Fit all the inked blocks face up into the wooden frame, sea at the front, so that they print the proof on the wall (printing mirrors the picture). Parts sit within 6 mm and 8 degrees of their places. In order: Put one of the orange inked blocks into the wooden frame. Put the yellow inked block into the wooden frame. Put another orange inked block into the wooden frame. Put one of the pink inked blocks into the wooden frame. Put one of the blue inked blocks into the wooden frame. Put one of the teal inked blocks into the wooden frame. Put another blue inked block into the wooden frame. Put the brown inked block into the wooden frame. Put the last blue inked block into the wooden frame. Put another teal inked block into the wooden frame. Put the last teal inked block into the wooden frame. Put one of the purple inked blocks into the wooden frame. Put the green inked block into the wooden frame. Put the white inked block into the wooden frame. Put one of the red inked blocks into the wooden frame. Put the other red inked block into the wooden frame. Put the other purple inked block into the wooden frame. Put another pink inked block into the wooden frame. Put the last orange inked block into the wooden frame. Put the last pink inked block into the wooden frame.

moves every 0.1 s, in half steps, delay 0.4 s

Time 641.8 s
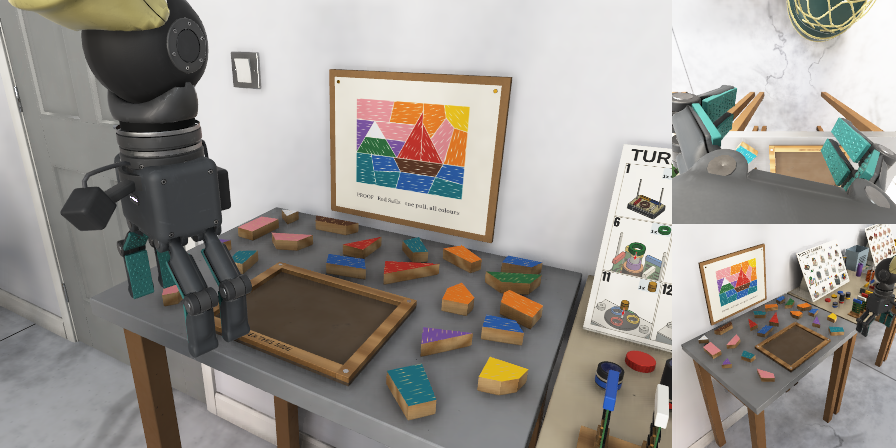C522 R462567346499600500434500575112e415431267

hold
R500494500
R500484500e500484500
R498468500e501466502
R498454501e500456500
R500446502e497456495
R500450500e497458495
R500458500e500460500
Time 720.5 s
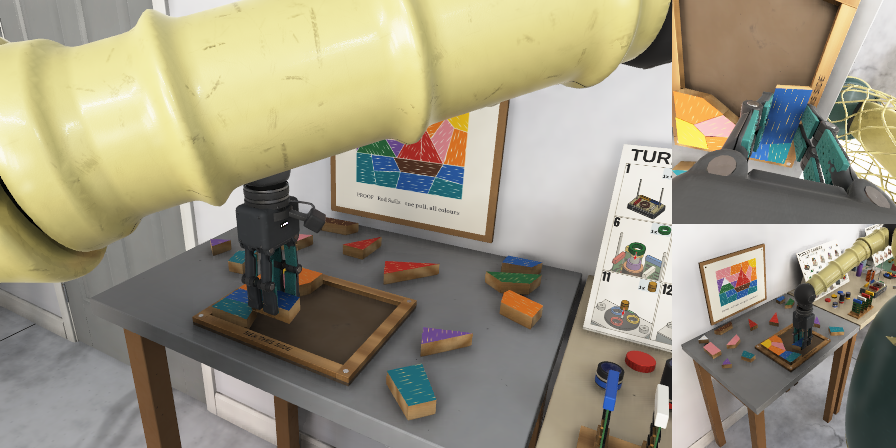C522 R472601413500600499447499415039e547497333

hold
R498498500
hold
hold
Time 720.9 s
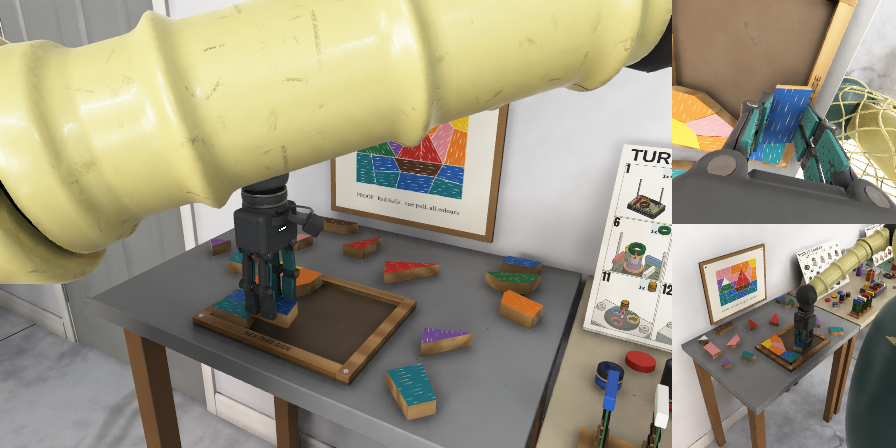C522 R472602413499600499447499415039e548498332

hold
R498502500
R499506498500498500500
R499508498
R498508500
R498506500
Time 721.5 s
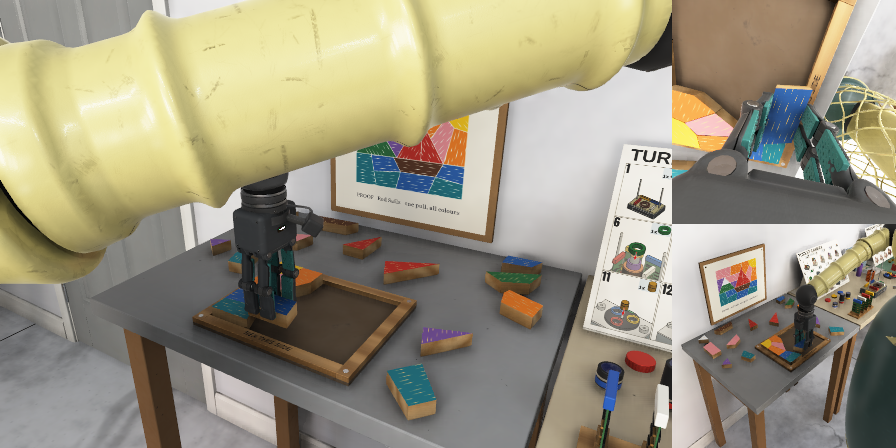C522 R472602413499600499447499415039e548498332

R500506500
R498506500
R498506501
R498506501
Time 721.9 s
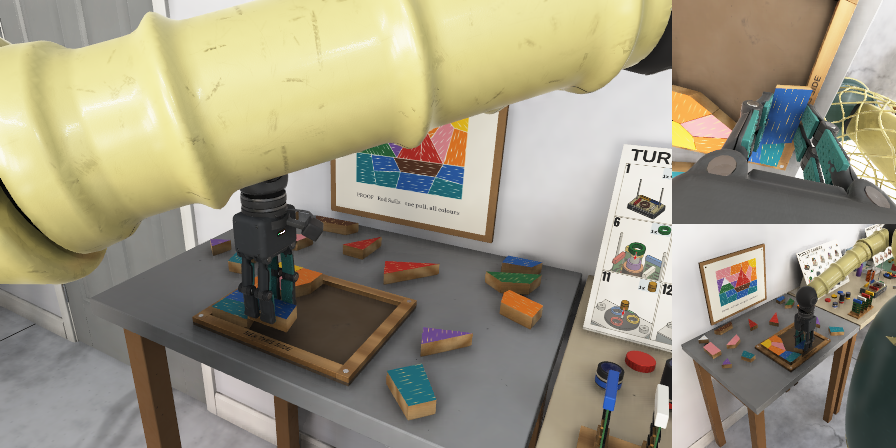C522 R472604412499600499448498415039e548498333

R496506501
R496506501
R498506501
R498506501
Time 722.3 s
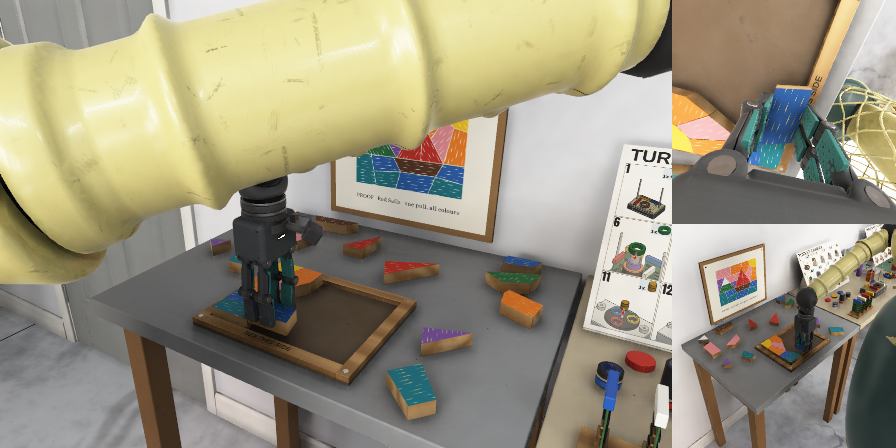C522 R471605412499600498448498415039e548499334

R498508500e501510502
R498510500
R500512500
R500508500
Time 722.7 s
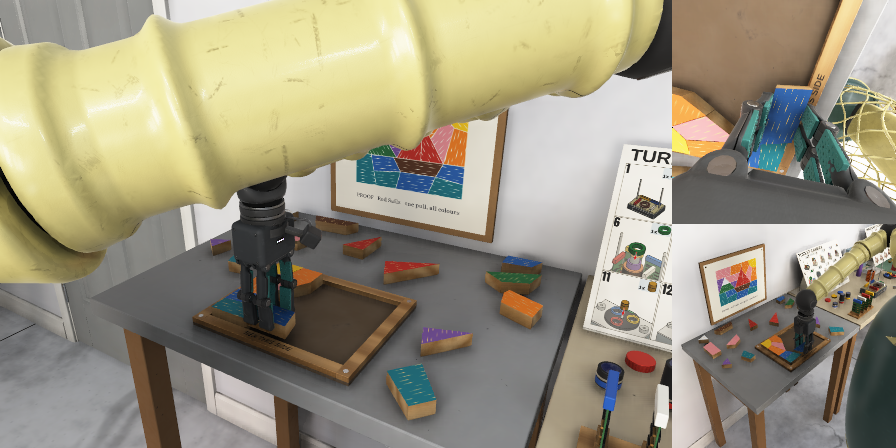C522 R471607413499600499448498415039e547499335

hold
hold
hold
hold
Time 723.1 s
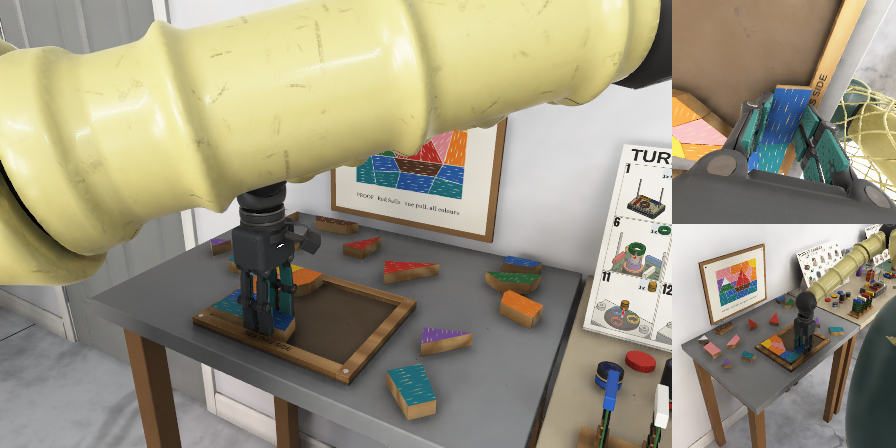C522 R471609413499600499448498415039e548501335

hold
R498500500
R496502499
hold
R500500500500500500514
R500500500500500500508
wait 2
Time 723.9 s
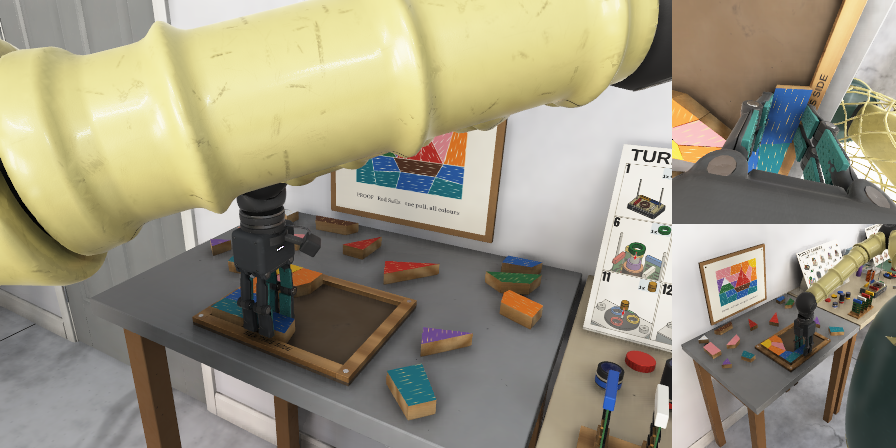C522 R470609412500600499448499415039e548501336

hold
R498490500
R500476502
R502458515
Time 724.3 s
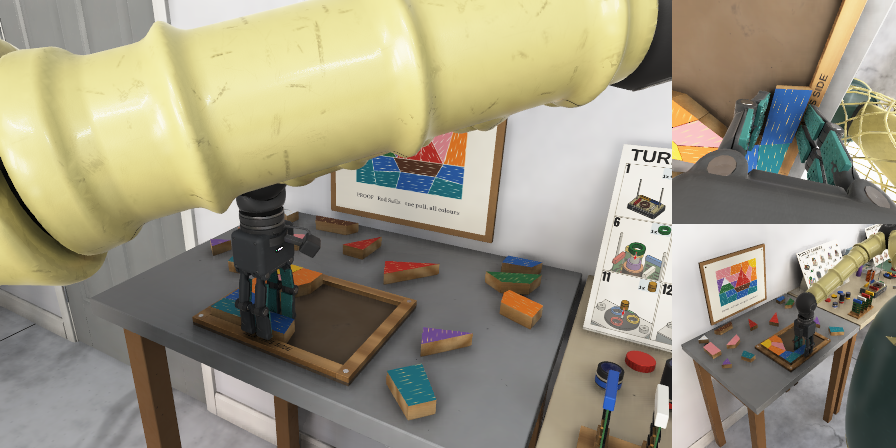C522 R471609412500600499448499415047e548501336

R506448532502500500500e494478500
R514456567e486482530
R521474598500498498500e484488558
R525490615e480494573
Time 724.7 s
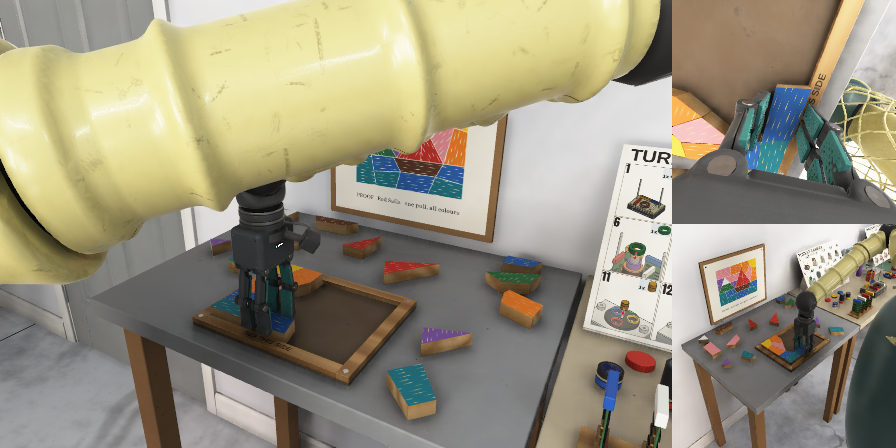C522 R471604414500600499448499415047e547498335

R524498617500498500503e477498577
R524498617502496500500e475502576
R524498619e472506578
R526500620502498499496e471510577
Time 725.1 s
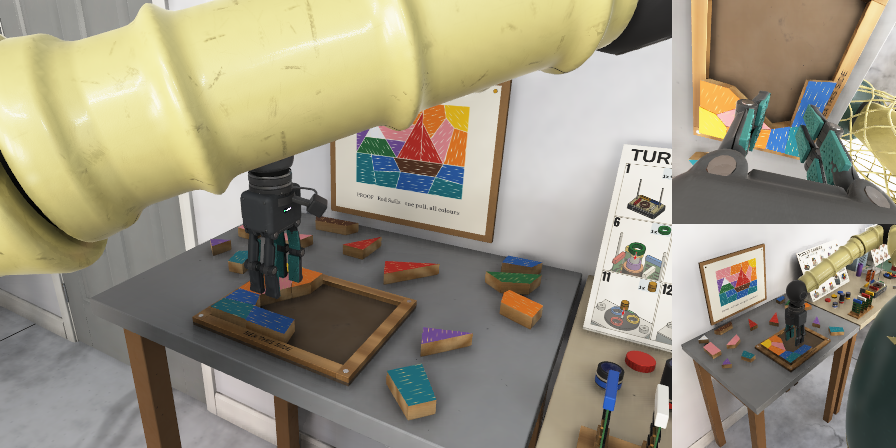C522 R474598430500600499449499414047e544495345

R526500620505498497500e469514575
R526500618504496499500e467516574
R526498618e465520574
R526498620502498499500e461522575
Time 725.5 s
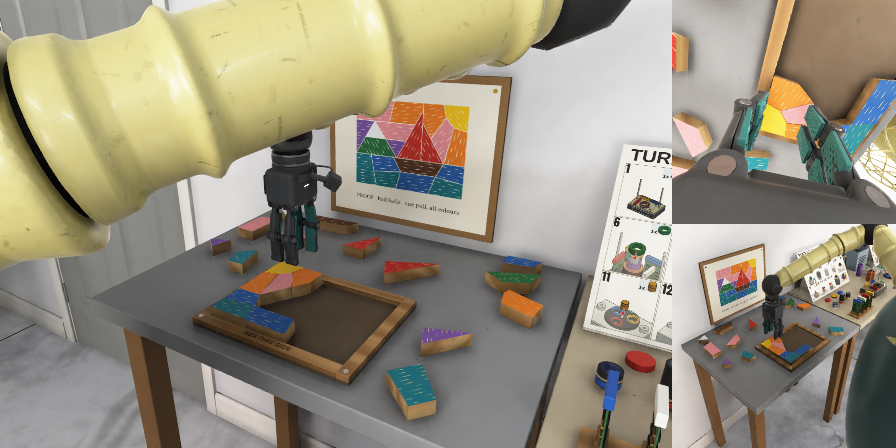C522 R481598459500600499451499413047e537496363

R526502618503498497500e456526578
R524500617505498497500e452526577
R524502611e448526576
R522506594502498499500e454528563
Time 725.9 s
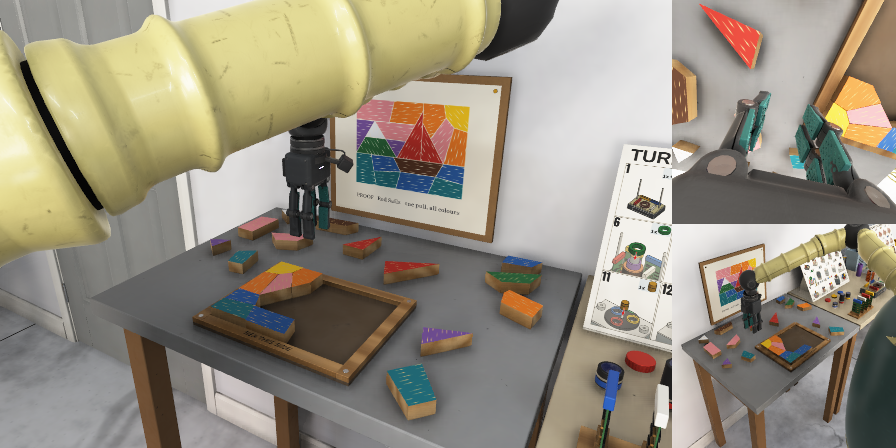C522 R486598485500600500453500412046e529501380

R519510575e461528550
R513512548e474520531
R506512524505500497500e488510516
R502508509e499508504
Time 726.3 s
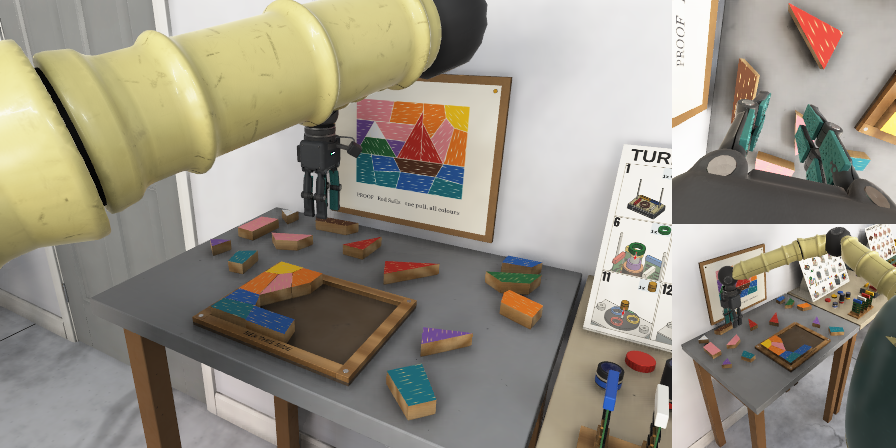C522 R491598507500600500454500411046e518507396

R501504502e500502502
hold
R500500500500500500500
hold
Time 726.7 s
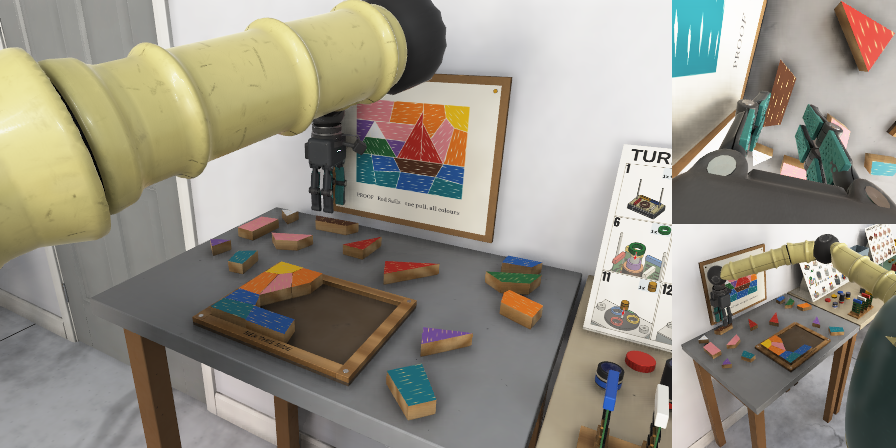C522 R493601516501600502454502411046e514511401

hold
hold
hold
R504504501
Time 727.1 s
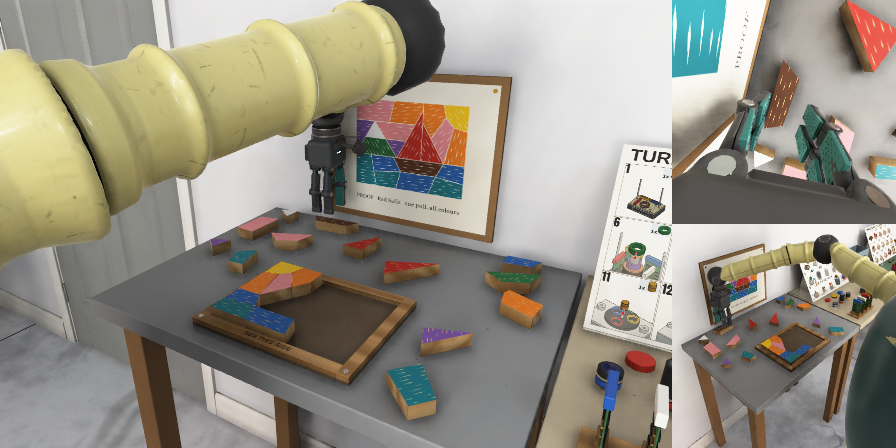C522 R493601516501600502454502411046e514510401

R507512504
R511522505
R511530505500502500500
R505528503
R500522500e501518502
R498518500
